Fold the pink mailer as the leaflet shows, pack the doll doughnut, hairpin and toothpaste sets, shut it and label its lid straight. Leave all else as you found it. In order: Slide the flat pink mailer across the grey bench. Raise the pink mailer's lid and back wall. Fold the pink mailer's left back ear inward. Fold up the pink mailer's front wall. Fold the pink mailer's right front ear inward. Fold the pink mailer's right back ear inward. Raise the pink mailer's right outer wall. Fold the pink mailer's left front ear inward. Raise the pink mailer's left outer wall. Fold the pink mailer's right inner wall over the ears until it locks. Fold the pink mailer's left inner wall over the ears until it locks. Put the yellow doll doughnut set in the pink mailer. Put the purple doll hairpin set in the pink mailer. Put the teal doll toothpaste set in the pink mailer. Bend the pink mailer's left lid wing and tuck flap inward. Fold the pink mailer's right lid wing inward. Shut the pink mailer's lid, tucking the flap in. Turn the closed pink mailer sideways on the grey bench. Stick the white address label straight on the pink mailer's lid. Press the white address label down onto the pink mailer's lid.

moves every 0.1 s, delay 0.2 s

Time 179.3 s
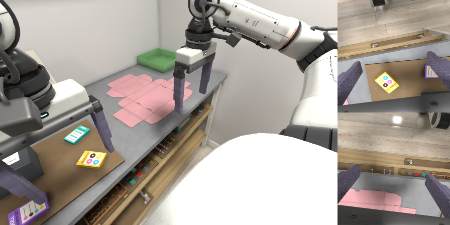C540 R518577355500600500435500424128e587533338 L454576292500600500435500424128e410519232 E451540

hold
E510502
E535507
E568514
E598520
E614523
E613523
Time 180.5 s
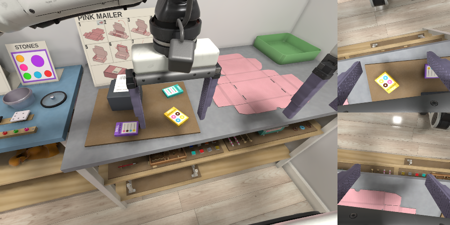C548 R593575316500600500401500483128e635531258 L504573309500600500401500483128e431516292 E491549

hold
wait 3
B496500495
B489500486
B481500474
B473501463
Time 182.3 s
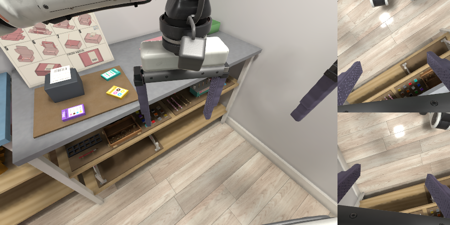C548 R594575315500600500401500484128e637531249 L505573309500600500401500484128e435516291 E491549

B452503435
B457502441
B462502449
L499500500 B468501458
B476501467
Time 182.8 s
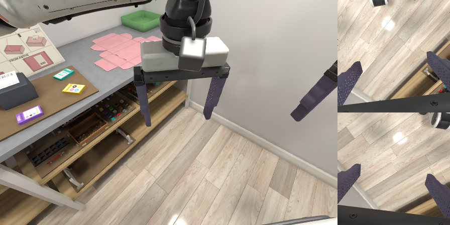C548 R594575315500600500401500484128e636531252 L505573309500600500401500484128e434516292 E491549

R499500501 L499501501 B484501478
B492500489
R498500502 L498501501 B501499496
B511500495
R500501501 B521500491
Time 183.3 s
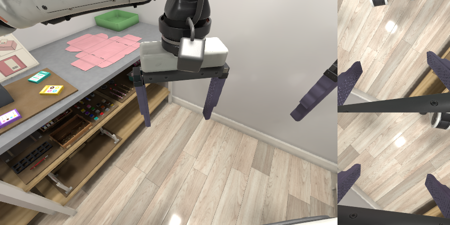C548 R594574315500600501401500484128e635531257 L505573309500600500401500484128e432516293 E491549

B530500485
B538499480
L501500501 B546499476
B553498473
B558498470
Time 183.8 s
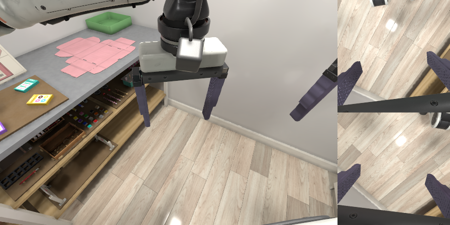C548 R594575315500600500401500484128e635531258 L504573309500600500401500484128e432516296 E491549

B562498468
R501500500 B565498467
B566498467
B565498467
B563498467
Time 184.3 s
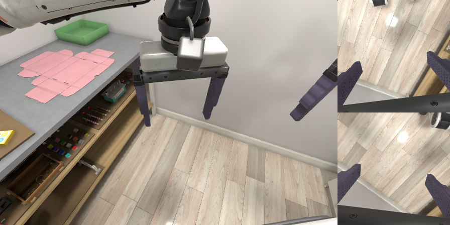C548 R594575315500600500401500484128e635531259 L505573309500600500401500484128e433516297 E491549

B560498469
B555499472
B549499475
B542499479
R500500499 B533500483
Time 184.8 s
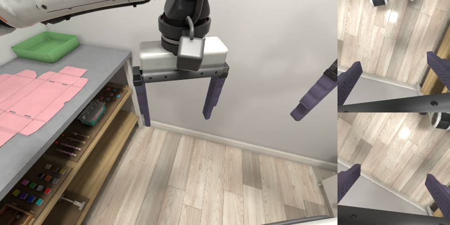C548 R594575315500600500401500484128e635531258 L505573309500600500401500484128e432516295 E491549

R499500500 L500500499 B524500488
B514500493
B505500498
B501500504
B502500513
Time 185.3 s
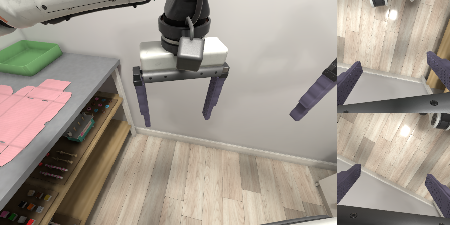C548 R594575315500600500401500484128e635530256 L505573309500600500401500484128e432516292 E491549

B504500522
B505500530
L499500500 B506500537
B508500545
R499500501 B509500552
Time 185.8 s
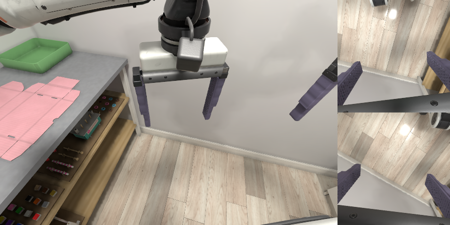C548 R594575315500600500401500484128e634530259 L504573309500600500401500484128e430516292 E491549

B509501558
L499500500 B510501563
B511501568
B512501573
B512501576
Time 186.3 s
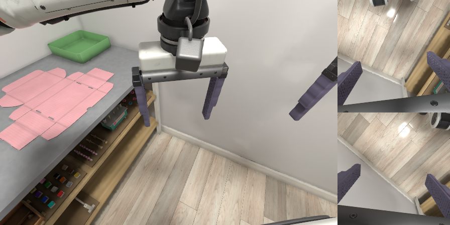C548 R593575315500600500401500484128e634530261 L504573309500600500401500484128e429516291 E491549

R499500500 B512501578
B512501579
B513501580
B513501580
B512501578
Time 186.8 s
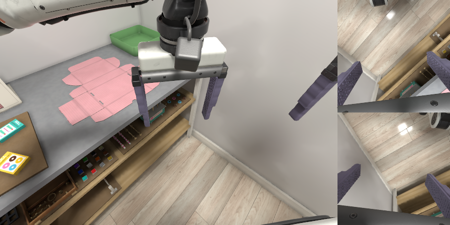C548 R593575315500600500401500484128e633530262 L504573309500600500401500484128e429516291 E491549

B511500576
B511500573
B511501569
B511501563
B509500558
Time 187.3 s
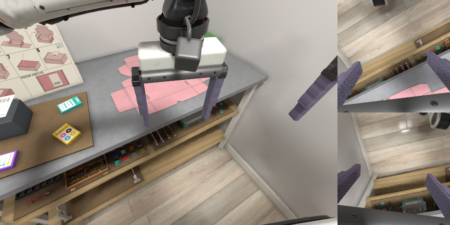C548 R593575315500600500401500484128e633530261 L504573309500600500401500484128e429516291 E491549

B508500552
B507501545
B506501538
R501500500 B505500530
B504500522
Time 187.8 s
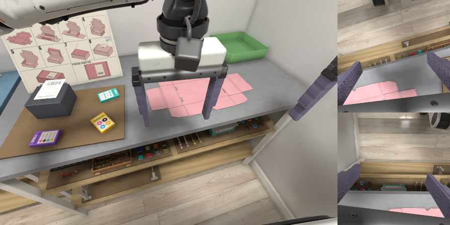C548 R593575315500600500401500484128e634530259 L504573309500600500401500484128e430516292 E491549

R501500499 L501500500 B502500514
L501500500
hold
R501500500
hold
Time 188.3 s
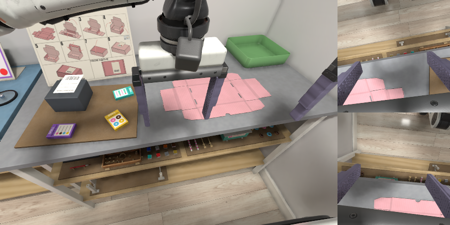C548 R594575315500600500401500484128e635530257 L504573309500600500401500484128e432516292 E491549

hold
hold
R498506516501509503460 L503506515502490497460
R496512534503519507460 L506513530505480494460
R495517546504526509460e496498514 L507518541507474492460
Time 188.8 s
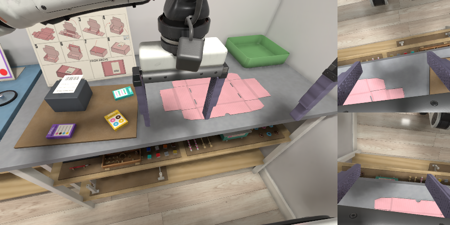C548 R593576318498600501401498490128e635530258 L505574312502600501402502478128e431517293 E491549

R494519551505530510460 L509519545508469491500
R494520554506533512460 L509519546508467490500
R494518554507533512460 L509519546509467490460
R494518553507533511460 L509519545509467490460
R493519553506533511460 L509518545509467490460
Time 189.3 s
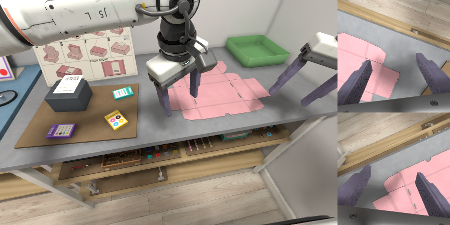C548 R590586345483597515413478543073e631527266 L509585336512597520432522430067e432523294 E491549

R493519553506533512460 L509519545509466490460
R494519554507533512460 L510519546509466490473
R494519555507533511460 L510519547509467490500
R494521553506531511475 L509521546509468491500
R495529543505524509500 L508530540508473492500
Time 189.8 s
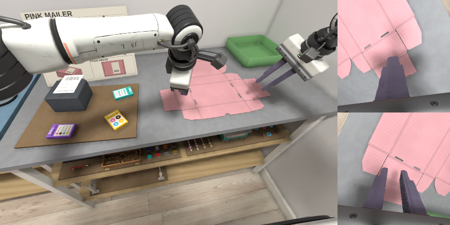C548 R586596374479590537460458581004e625526279 L514595361509591542492542410000e443530296 E491549

R497535529504517506500 L507537530507480494500
R498532515503509503500 L504533516504489497500
R499525505 L502526505
R500518500 L501520501
R500514500 L500515500
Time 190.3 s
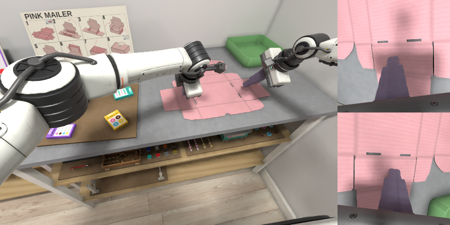C548 R584612388481586547488451586000e618531288 L516612374501586551524549416000e457541294 E491549

R500508500 L500507500
hold
L500503499
hold
Re501504499
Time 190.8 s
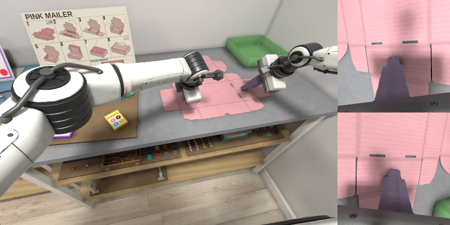C548 R584615388481586548488450586000e618532289 L516615375502586552524550417000e457543295 E491549

Re503512498
Re504516497
Re504517497
Re503518497 Le501502500
Re502518497
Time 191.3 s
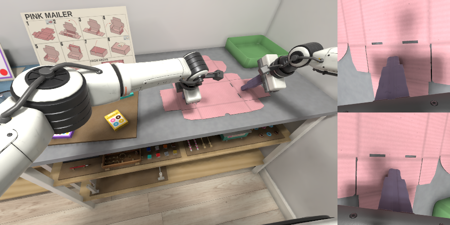C548 R584615388481586548487450586000e620537288 L516615375502585552524550417000e457543295 E491549

Re501516498
Re501519496
Re500519497
Re499517498
Re498518499
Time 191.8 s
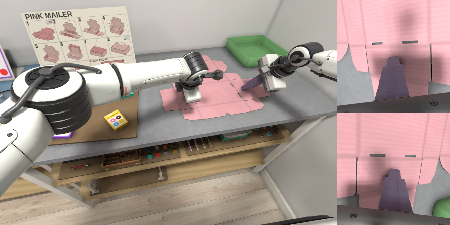C548 R585615388481586548488450586000e621547286 L516615374502586552524550417000e457544295 E491549

Re498519497
Re497519498
Re496518499
Re495520498
Re493521500
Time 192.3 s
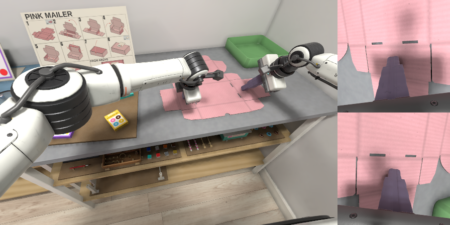C548 R585615388482586548488450586000e619556284 L516615374502586552524550417000e457544295 E491549

Re492521500
Re490523500
Re489523500
Re487523501
R498504500e485523501
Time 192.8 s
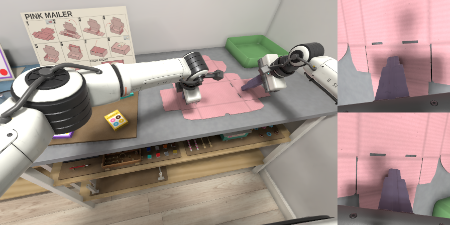C548 R585615388482586548488450586000e615568284 L516615374502586552524550417000e457544295 E491549

Re483523502
Re480523502
Re478522503
Re477521504
Re475520505
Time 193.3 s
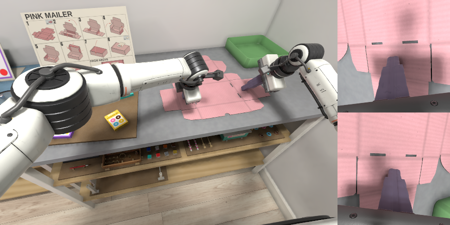C548 R585615388482586548488450586000e606580285 L516615374502586552524550417000e457544295 E491549

Re473518506
Re478513504
hold
hold
R498505493 L500505494
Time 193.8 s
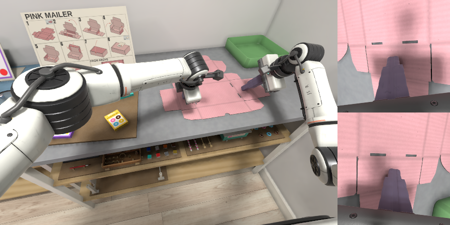C548 R585615388482586548488450586000e595587287 L516615374502586552524550417000e457544295 E491549

R497507485 L499506486
R496507472499501500500e505516479 L497506474
R495507462e506518473 L496506464499501500500
R495507458e508517470 L495506460
R494507458497500501500e507514470 L495506459497501500500
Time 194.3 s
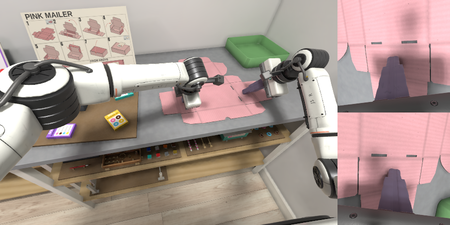C548 R584615378483585550489448585000e598593278 L515615365502585553523551417000e449541296 E491549

R494508458496501501500e506513470 L495507459
R495507457e505512469 L496507459497501500500
R495507457497501501500e508509468 L495507459
R494507457e515502466 L495506459498501500500e490494500
R494507459 L495506461
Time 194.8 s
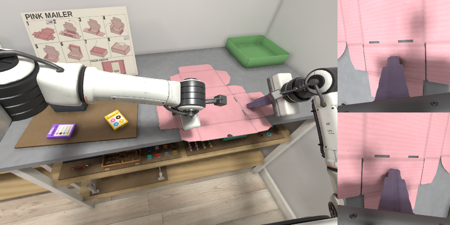C548 R582615357483584551491447584000e602600260 L513615345504585553522551417000e439537296 E491549

R495507464496500501500 L496506465497501501500
R497507477 L497506477
R498507490
R499507496497500500500
R499506497
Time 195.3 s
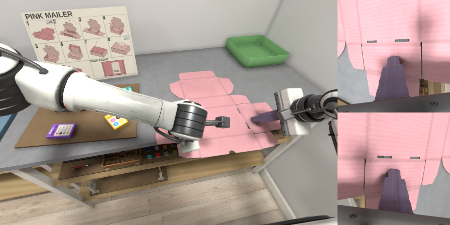C548 R580615343483585550491448585000e606600248 L511615332504585553521551417000e437535296 E491549

hold
R498504497 L499504498498500500500
R492494495497500502500 L496495503498500499500
R483484493497499505500e510490510 L491486511497501497500
R467483489496499511500e507492508 L484483529495502493500
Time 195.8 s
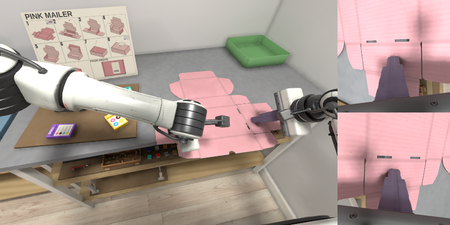C548 R579614342483586549492450586000e606600250 L510615332505586552521550416000e435535296 E491549

R452489482495499517500e501498502 L478486543493502489500
R443494479494499519500e492506498 L475489550492503487500
R441495478494499520500e482514497 L476490552492504486500
R443495479494499521500e475518495 L482491552492504481500
R448499481495499519500e475518491 L489492551494505476500
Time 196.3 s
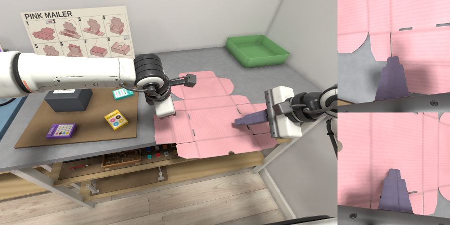C548 R553608332457581541505457590000e604601251 L499607354525589539525533409000e417536292 E491549

R464510487497499512500e480514484 L496494543496505475500
R483520493498499506500 L502497530498504478500
R494518498499500503500 L506500516500502483500
R499512500 L507502505501502488500
R500509500 L506501501501502490500
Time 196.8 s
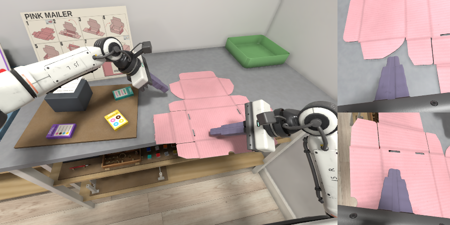C548 R536614326441573535512464593000e595607243 L497605374561573529528515405000e416552291 E491549

R500509501 L508501501500501490500
R500507501 L516503504501500489500
L524505506502500488500
L529505509502499489500
L531504511503497491500
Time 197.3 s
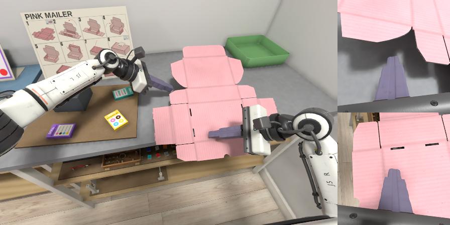C548 R536616326441573536512464593000e595608242 L504606376576558529529510405000e419561289 E491549

L529502511504496493500
L525501510504496495500
L515501507502497497500
hold
hold
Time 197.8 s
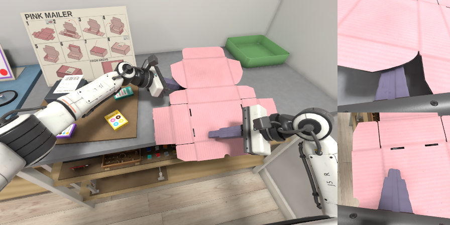C548 R536616326441572536512464593000e595608242 L518607381580547537535512407000e430567290 E491549

hold
R501495499504503501500
R500488499509507503500
R496481508513510505500
R492479520514512506500e474510483
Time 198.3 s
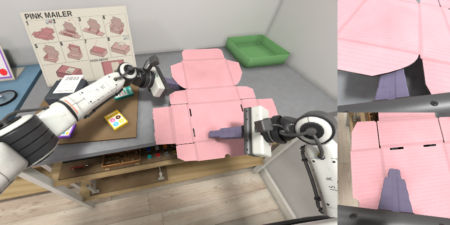C548 R536614326442569543518458589000e594608236 L518607381580547537536512407000e430567290 E491549

R487482531513512507500e468512494
R485488536512510508500e469510501
R489502527507506505500
R495515515503503502500
R499519506
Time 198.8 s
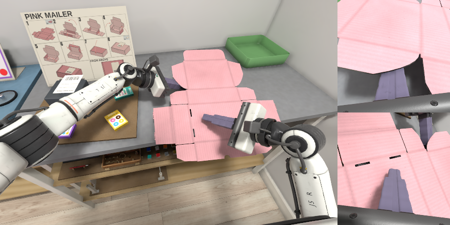C548 R530607340445550567539445574000e580613233 L518607381580547537536512407000e430567290 E491549

R500520500
R501525498
R501527498 L502496500500501499500
R501523499 L505485496499503496500
R501518498 L508473488498506493500
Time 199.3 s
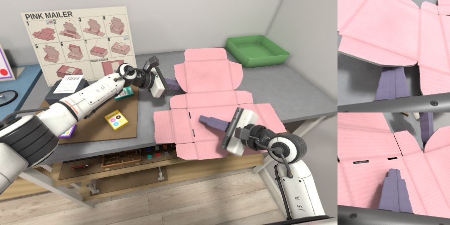C548 R530614342445546570541442570000e579613227 L518607381581547537535512407000e430567290 E491549

R501518498 L509470475498506492500
L509472463498505493500
L510481454
L510490452499502498500
L509499456
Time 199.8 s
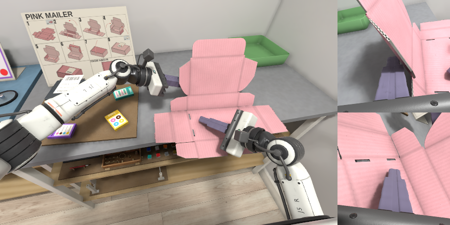C548 R530614342444545570542442570000e579613227 L522593366588538529529506405000e417568287 E491549

L507504463
L506507470
L505508476
L503507484
L502505491
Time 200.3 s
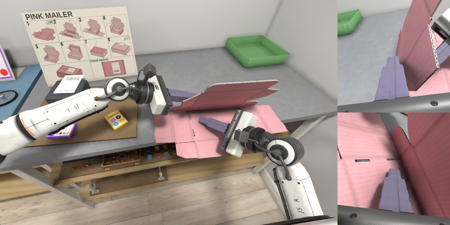C548 R530614342444544570542442570000e579613227 L525594347588537529529506404000e406568282 E491549

L501504496
L500502502
L497497519
L492495537
L484505549500499501500
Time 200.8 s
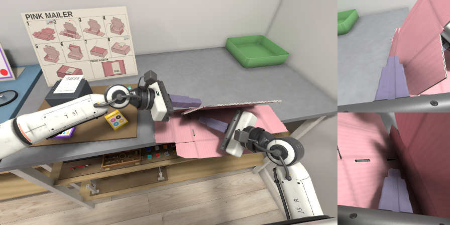C548 R530614343444544570542442570000e579613227 L525594348589537528528506404000e407568282 E491549

L477518553500497504500
L470531545502493513500
L466537533504488521500
L467529518506485522500
L473517506507486519500
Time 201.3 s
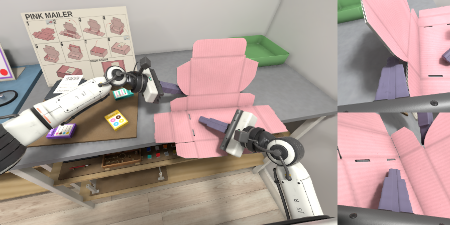C548 R530614342444544570542442570000e579613227 L511606371578551537535514407000e414565286 E491549

L483509500505491512500
hold
hold
hold
hold
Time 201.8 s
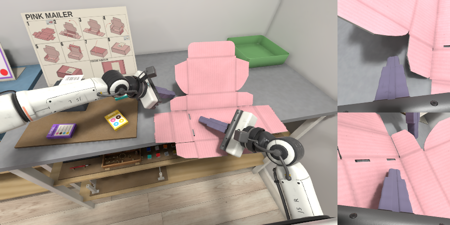C548 R530614342444544570542442570000e579613227 L503610371561561551544528414000e408555287 E491549

hold
hold
L501502502
hold
L501502502
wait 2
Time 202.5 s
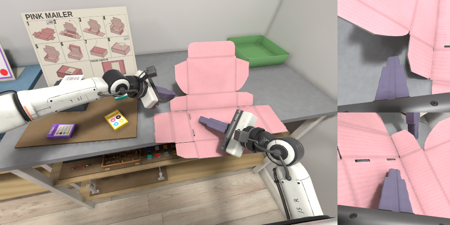C548 R530614342444544570542442570000e579613227 L504610372561561551544527414000e409555287 E491549

L501502488503498502500
L504502474506497503500
L508497469504499500500e485505491
L512496465498503496500
L521500466494507496500
